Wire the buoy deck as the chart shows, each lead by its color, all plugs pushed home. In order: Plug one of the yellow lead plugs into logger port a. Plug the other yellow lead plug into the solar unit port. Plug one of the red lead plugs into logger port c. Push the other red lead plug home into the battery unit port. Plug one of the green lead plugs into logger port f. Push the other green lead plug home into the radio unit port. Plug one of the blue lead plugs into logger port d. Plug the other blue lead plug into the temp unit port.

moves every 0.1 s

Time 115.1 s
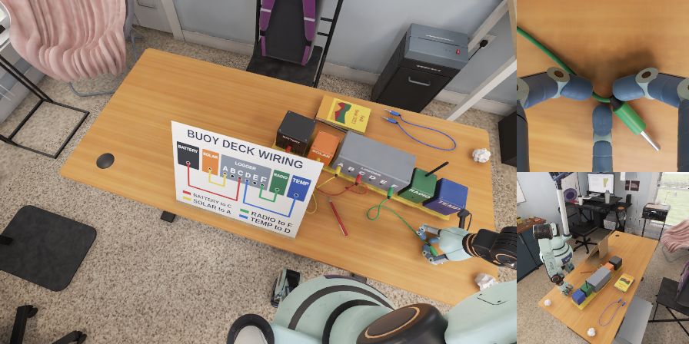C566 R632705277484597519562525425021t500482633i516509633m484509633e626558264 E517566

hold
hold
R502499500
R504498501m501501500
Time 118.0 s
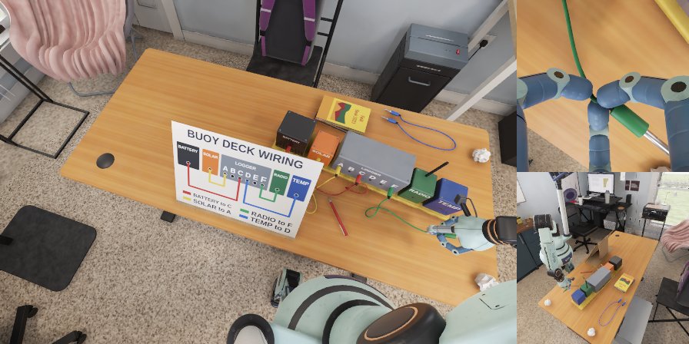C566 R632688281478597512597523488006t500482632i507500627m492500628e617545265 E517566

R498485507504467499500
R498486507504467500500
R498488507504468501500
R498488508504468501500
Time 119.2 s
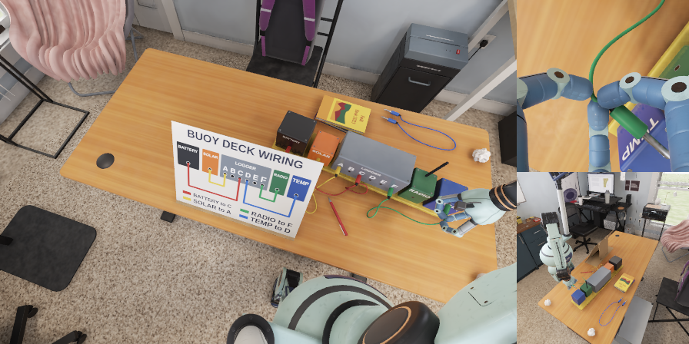C566 R630678289468594491535521591006t500482632i506500627m492500628e611544273 E517566

hold
R489508495499499500500
R478517491499498501500
R475522495498497501500
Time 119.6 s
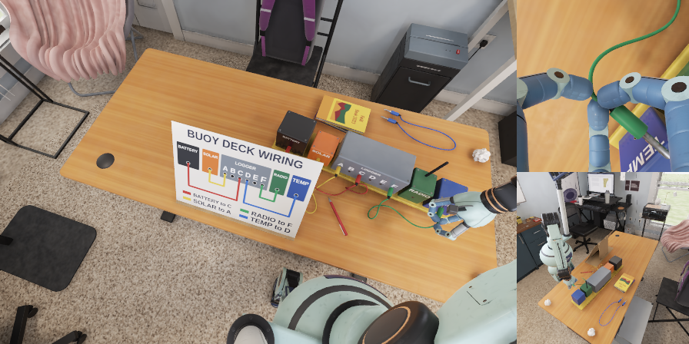C566 R626682287468594489533522592006t500482632i506500627m492500628e611545274 E517566

R477523500498497501500
R481521503498498501500
R486518505499498500500
R489515505499498500500
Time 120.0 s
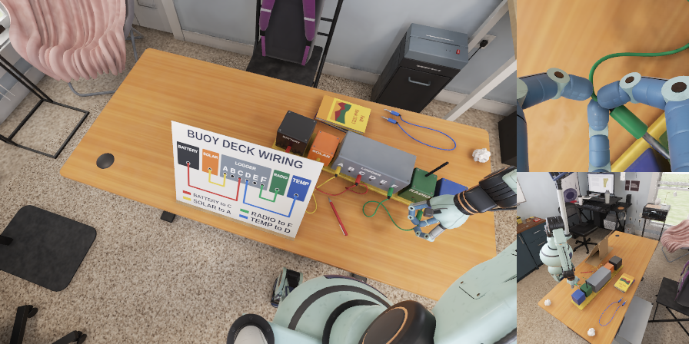C566 R617691288468593485529525592006t500482632i506500627m492500628e611551280 E517566

R491512505
R493510505
R495509505500499501500
R498507505
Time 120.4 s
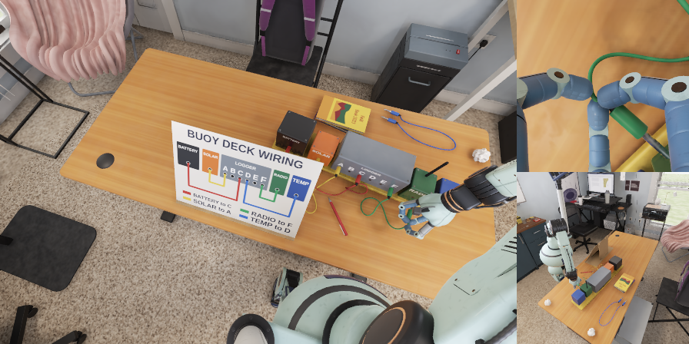C566 R614696291467593484528526593006t500482632i506500627m492500628e610555284 E517566

R501504507500500500500
R503501508
R503500508
R504500508
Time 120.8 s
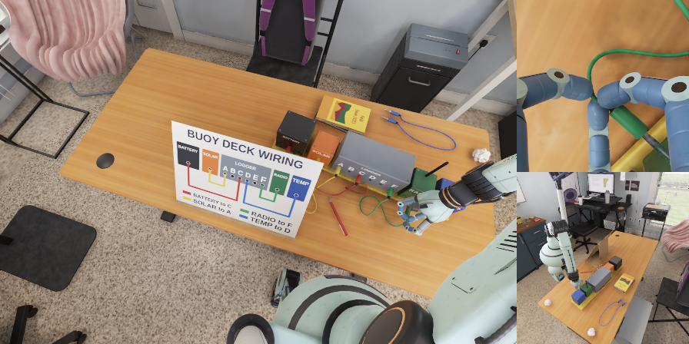C566 R615697294467593484527526593006t500482632i506500627m492500628e610557285 E517566

R504500507
R502500504
hold
hold
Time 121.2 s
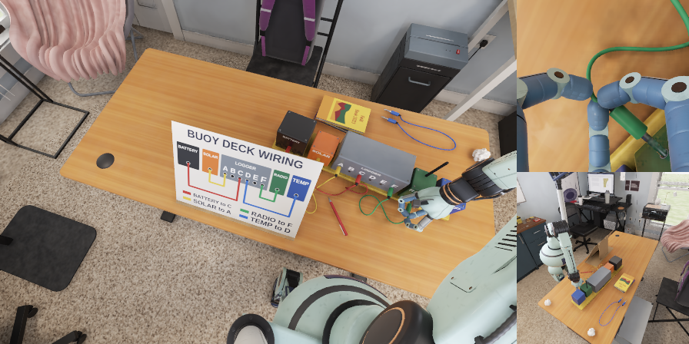C566 R616697296467593484528526593006t500482632i506500627m492500628e610558286 E517566

hold
R501497501
R503495503502501499500
R503496504505502498500
R502498503507503497500
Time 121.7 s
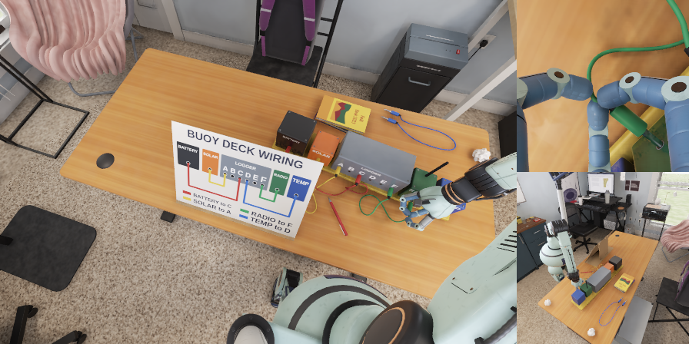C566 R617696296468594487529522593006t500482632i506500627m492500627e610556285 E517566

R503499505508503497500
R503499506509503497500
R503499506509504497500
R504499506508504497500
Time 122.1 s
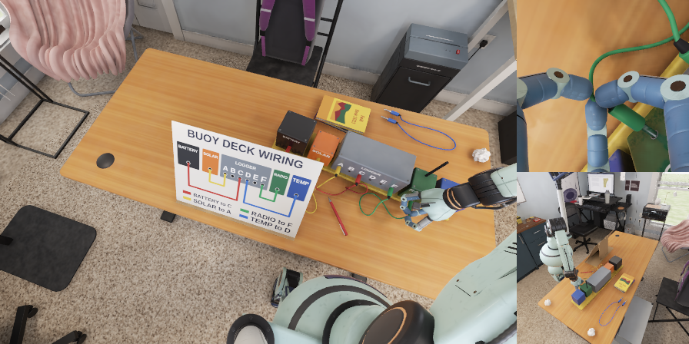C566 R617695298472596501535510593006t500482632i507499627m492498627e610553282 E517566

R503500505505502498500i487501491
R502500502502501499500
hold
hold
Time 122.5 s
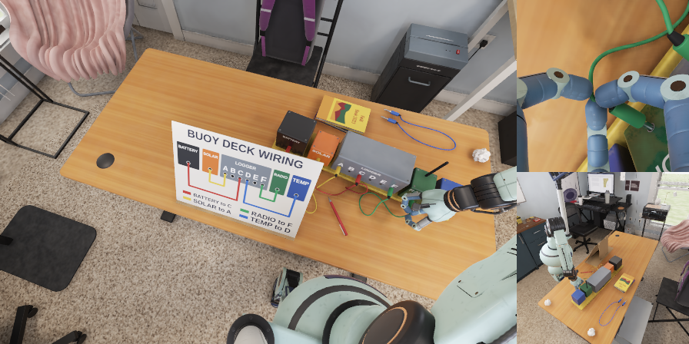C566 R618695299474596505537505593006t500482632i507498626m492498627e611552281 E517566

Ri504508504m497507503
Rt500501500i513511508m488511507
Ri515513508m487513507
Ri510512505m491511504
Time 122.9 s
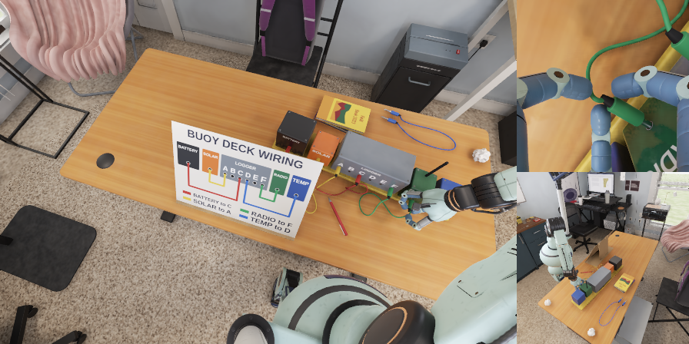C566 R618695299474596505537505593023t500481633i518509634m482509633e611552281 E517566

R501502503503502498500i501503501m499503501
R501502503506503496500i496499499m503499499
R501501502504502496500
R501501501m502498499
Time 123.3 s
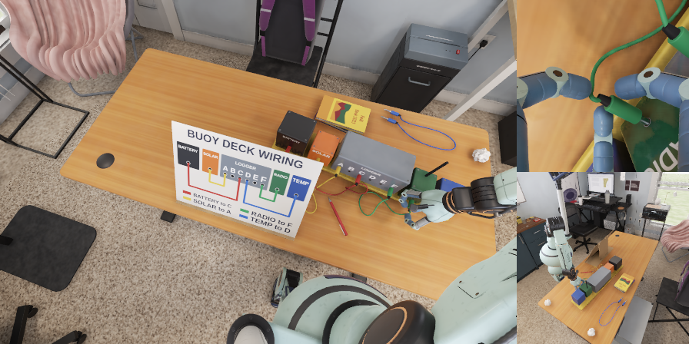C566 R619696300479597511539498592023t500481633i516510633m484510633e611551281 E517566

Rt500502499i499499499
Rt500503499
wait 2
R500500500t500503499
R500500499
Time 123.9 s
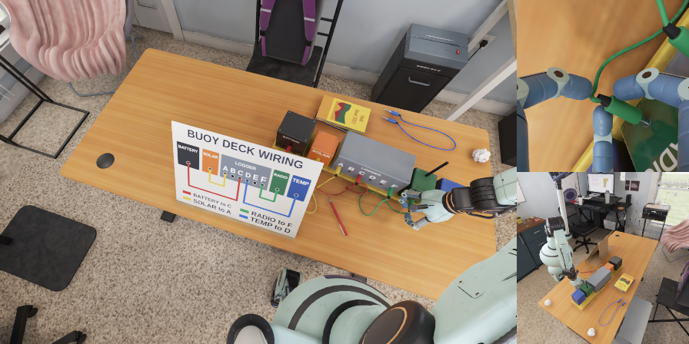C566 R619696300479597511539498592021t500482633i516509633m484509633e610551281 E517566

hold
hold
Ri498499501m502499501
Ri492495502m508495502
Ri487492489m514492489
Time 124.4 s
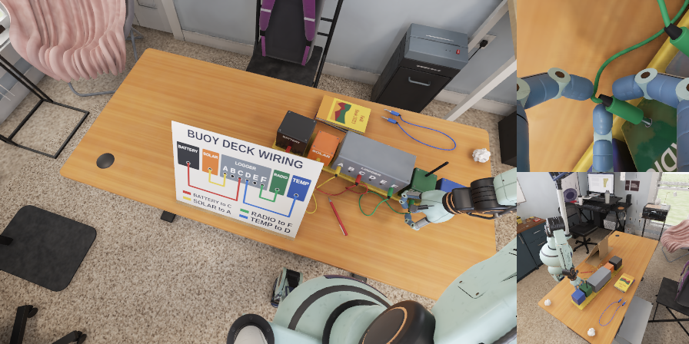C566 R619696300479597511539498592017t500482633i514508634m486508634e611551280 E517566

Ri492495502m514492489
Ri488494495m514493488
R499500499i485494488m514495488
Ri486495487m515497487
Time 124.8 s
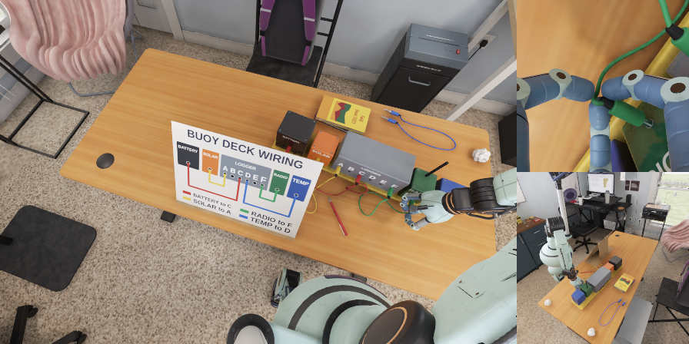C566 R619696300479597511539498592005t500484632i509502634m494501627e611552281 E517566

Rm515499487
Rm516501487
Rm517502486
hold
hold
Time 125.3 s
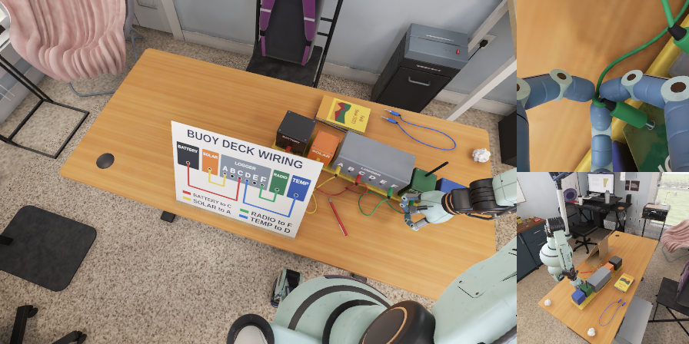C566 R619697300479597511540498592004t500484632i509501632m495501625e611552281 E517566

Rt500498500i504506499m499506502
Rt500498501i509510501m485510509
Rt500498501i510510501m483512510
Ri508509500m485511508
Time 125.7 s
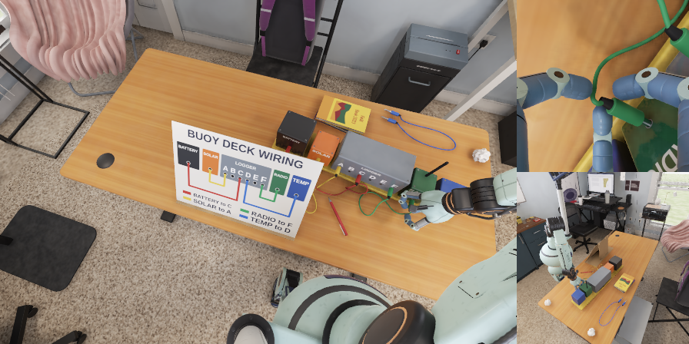C566 R619696300479597511540498592024t500481633i517510633m482510634e611551280 E517566

R501498500500500500500i502503500m495504502
R501497500i498499500m503498498
Rt500501499i497497501m505496498
R500499500i497497500m504497498
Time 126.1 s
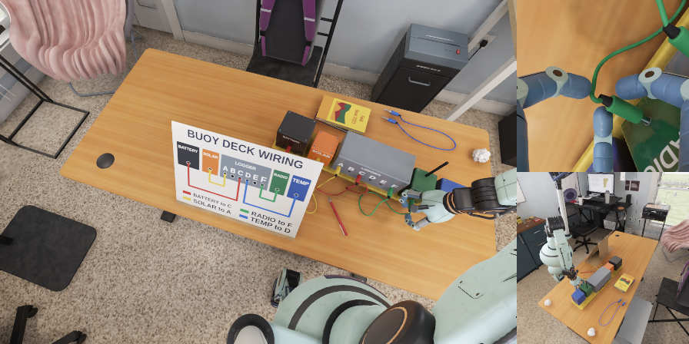C566 R619695300479597511540498592024t500480634i517510633m483510633e610551280 E517566

hold
Rt500502498
hold
Rt500502498
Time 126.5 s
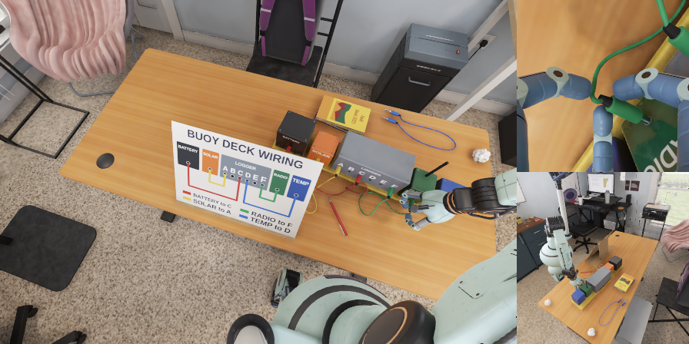C566 R619695300479597511540498592021t500481633i515509633m484509633e610551280 E517566

R500499500
R500499499t500502499
R500499499
R500499500t500502499
Rt500502499
hold
